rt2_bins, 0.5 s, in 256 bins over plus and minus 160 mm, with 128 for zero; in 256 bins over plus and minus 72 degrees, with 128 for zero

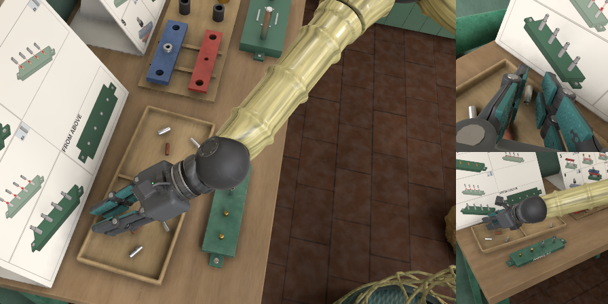R 817 253 41, 59 60 -54, 71 -71 -1, 21. Camera 555 418 755, 19 -47 -86, -86 -50 9

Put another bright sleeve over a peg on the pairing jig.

0 128 128 125 128 128 128 206
